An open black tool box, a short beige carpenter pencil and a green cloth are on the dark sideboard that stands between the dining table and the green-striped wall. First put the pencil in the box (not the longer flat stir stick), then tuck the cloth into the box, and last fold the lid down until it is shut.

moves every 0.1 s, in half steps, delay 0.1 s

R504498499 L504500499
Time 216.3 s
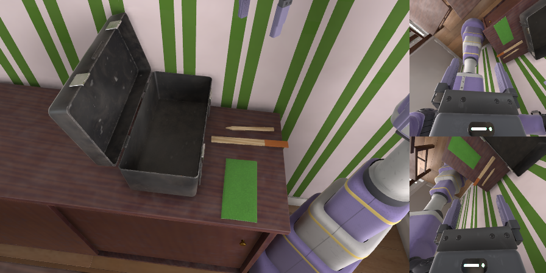C552 R525563359500600500439500579068e555536402 L555549283500600500439500579068e603511254

R504504499 L504504499e492516501
R504518499e495526495 L504518499e488540500
R504534499e493550493 L504536499e488562498
R504544499e493558493 L504546499e486570498
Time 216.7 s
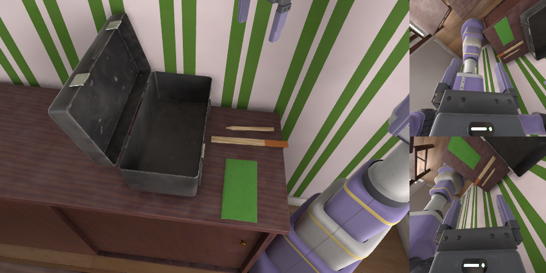C552 R526566359500600500439500579068e555538402 L555553283500600500439500579068e602515254

R504546499e493556495 L504546499e488566498
R504540499e495548495 L506542501e490560499
R504528501e495536497 L506530501e490550503
R504512501 Le491530505
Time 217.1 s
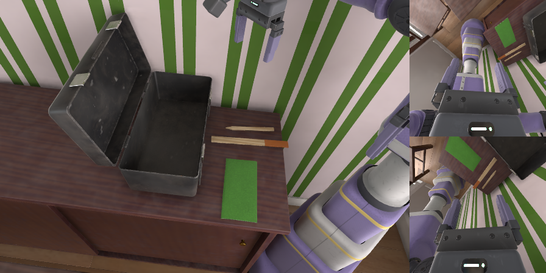C552 R525576359500600500439500579068e554551401 L555563283500600500439500579068e600530253

hold
hold
hold
hold
R504500497
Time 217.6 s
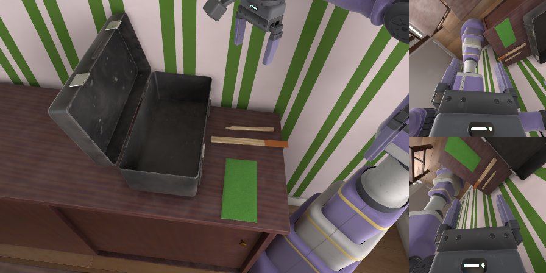C552 R525577359500600500439500579068e554554401 L555563283500600500438500579068e599534253

R503504495498502500500
R501514494495504497500
R497526490495506495500
R494538485493510493500
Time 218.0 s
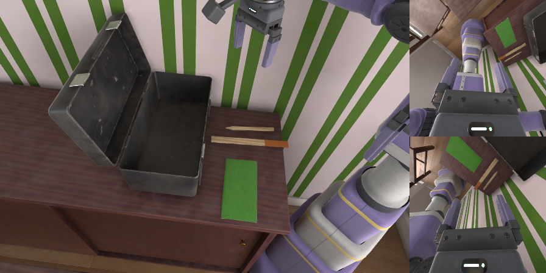C552 R525578358501600498440502580068e554554401 L555563283500600500438500579068e599534253

R491548481491514491500e497508494 L504500499
R489562481488518490500e497512496
R490574483488522490500e500512498
R492586487490524489500e500514498
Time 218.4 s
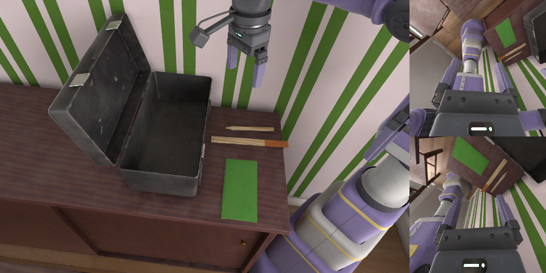C552 R522590354508599491449512585068e554556400 L555563283500600500438500579068e599533253

R495598493491528491500e499516496
R498608500493530491500e502518498
R506614511497530492500e499514496
R513618522501530496500e502516498
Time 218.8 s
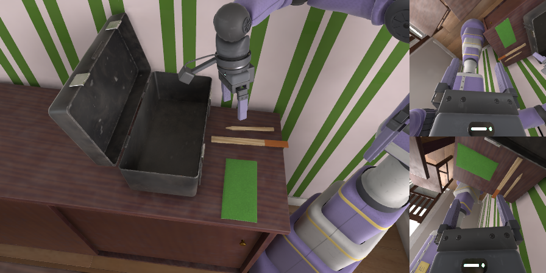C552 R520612353514597483469521593068e554560400 L555563283500600500438500579068e599533253

R521620535504530499500e504520497
R529620548506526501500e504520497
R537614559508522503500e504518497
R542602567511520505500e508522499
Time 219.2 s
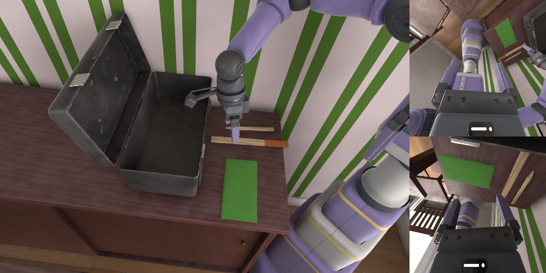C552 R524639360513598482490519598068e555564400 L555563283500600500438500579068e599533253

R549590574513514506500e508522499
R551580576513510506500e508518499
R551566576513506506500e508518499
R549552574513502506500e506514499
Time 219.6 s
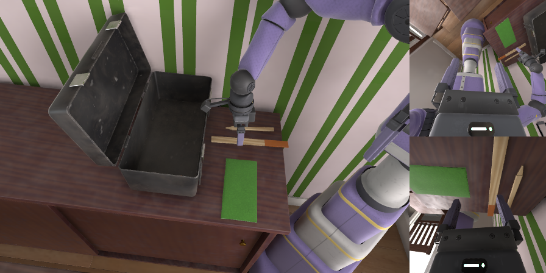C552 R533661376507599489501511599068e557568400 L555563283500600500438500579068e599533253

R544538567511500507500e506510499
R539528559509498507500e504510499
R535520550507496505500e504508499
R528512540505496503500e504506499
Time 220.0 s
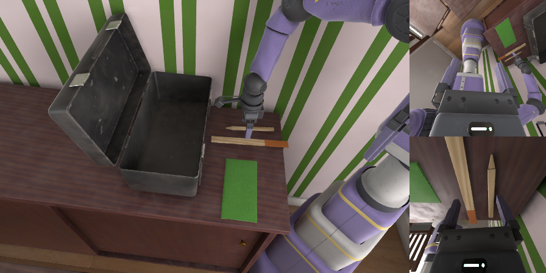C552 R542671391502600497501503600068e558570400 L555563283500600500438500579068e599534253

R522508529504498501500e504504499
R514504516e500504498
R509500505
hold
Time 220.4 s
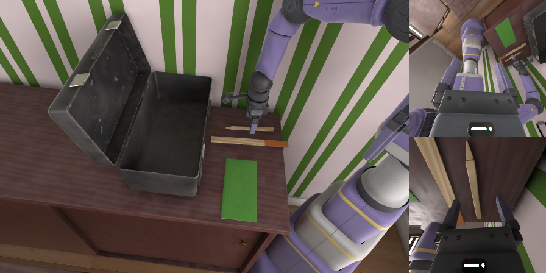C552 R547673398501600499499501600068e559571400 L555563283500600500438500579068e599534253

hold
R504498499500500502500
R504498499500500502472
R503500495
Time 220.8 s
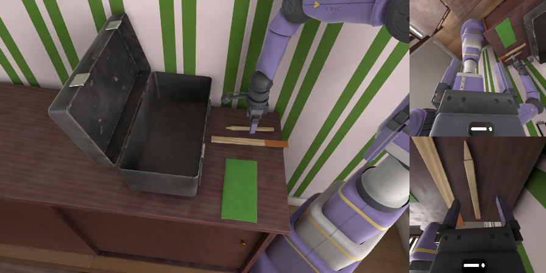C552 R547673398500600500499500600068e559571400 L555563283500600500438500579068e599534253

R505502493
R505504491502502502500
R503506492
R503506492500502502500
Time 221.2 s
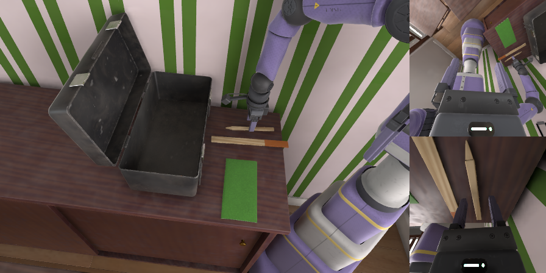C552 R547674397500600500500500600040e559572399 L555563283500600500438500579068e599534253

R505508493
R506508497500502500500
R504508497
R504508497
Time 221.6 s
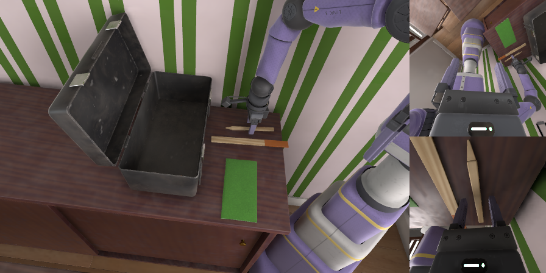C552 R547677397499600501501499600040e559574399 L555563283500600500438500579068e599534253

R504508499
R504508497
R504508497
R504498497
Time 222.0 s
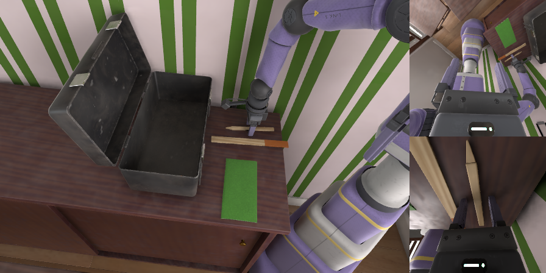C552 R547679396499600500502500600040e560577398 L555563283500600500438500579068e599533253

hold
hold
hold
hold
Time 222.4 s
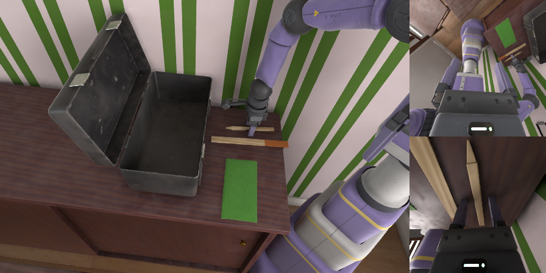C552 R547679396499600500502500600040e560577398 L555563283500600500438500579068e599534253

hold
R504496499
R504494499500500500460
hold
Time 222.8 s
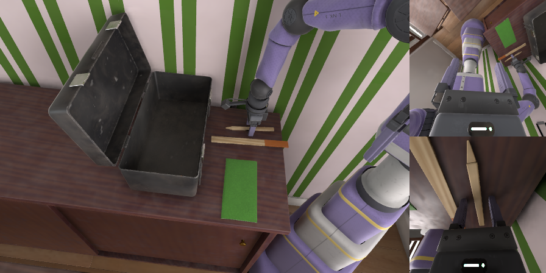C552 R547679396499600500502500600040e560576398 L555563283500600500438500579068e599534253

hold
hold
hold
hold
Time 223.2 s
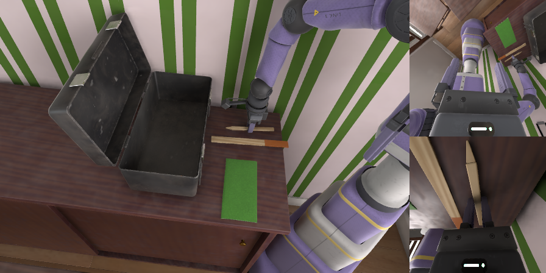C552 R547678396499600500502500600013e560576398 L555563283500600500438500579068e599534253

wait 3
R504480497500498500500
R502462498500492502500
R497442496502482502500
R493428495505472503500
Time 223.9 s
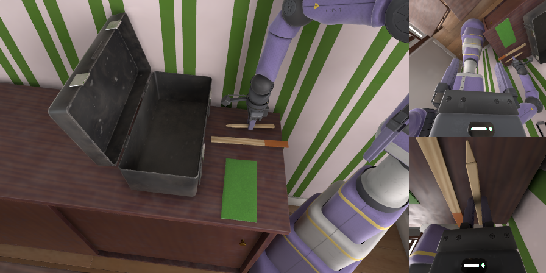C552 R546673396499600501497499600013e559572399 L555563283500600500438500579068e599534253

R493424493505466503500
R491424493503464504500
R489428493503464504500
R485434492505464503500
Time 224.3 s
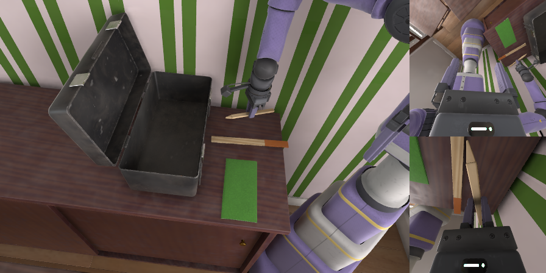C552 R543656395496600503471496596013e555556401 L555563283500600500438500579068e599534253

R478440489505464503500
R470448486505464503500
R461460483505464503500
R453468480505464503500
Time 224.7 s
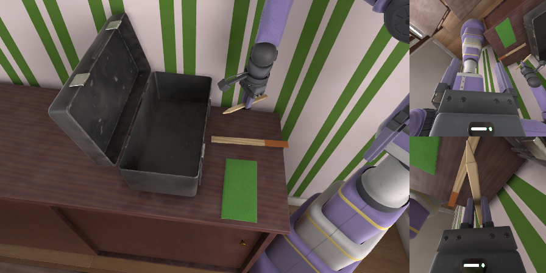C552 R536644393492600505447492584013e553544399 L555563283500600500438500579068e599534253

R444478478505464505500
R436488475503464506500
R429492472503464506500
R427496470505464505500
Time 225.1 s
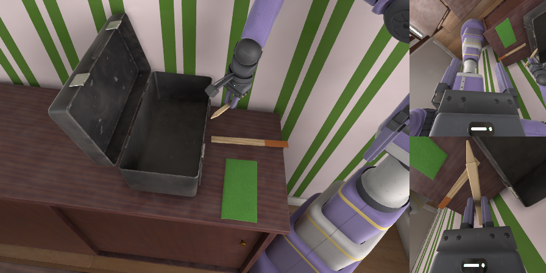C552 R522641387488599505426488566013e550542397 L555563283500600500438500579068e599533253

R425498470505464505500
R425496472505464505500
R426496474505464505500
R425498472505466505500
